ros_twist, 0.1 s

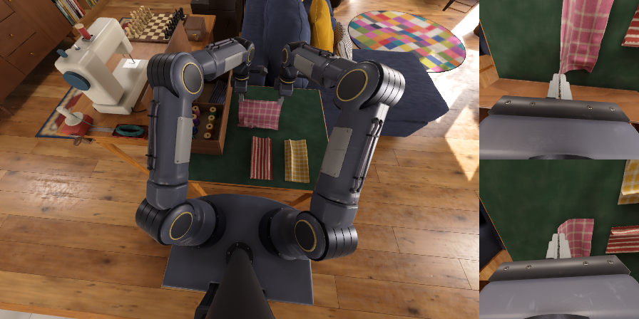R 620 -125 98, 5 0 -100, -100 0 -5, 2. L 620 57 98, 6 0 -100, -100 0 -6, 2. Base. Head 6 64. Camera 36 6 655, 43 4 -90, 10 -99 0

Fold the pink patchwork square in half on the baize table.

right_twist: {linear: {x: -0.073, y: -0.003, z: -0.032}, angular: {x: 0.00, y: 0.00, z: 0.00}}
right_gripper: {position: 0.003}
left_twist: {linear: {x: -0.082, y: -0.004, z: -0.032}, angular: {x: 0.00, y: 0.00, z: 0.00}}
left_gripper: {position: 0.003}
cmd_vel: {linear: {x: 0.000, y: 0.000}, angular: {z: 0.00}}
head: {pan: 0.00, tilt: 0.00}
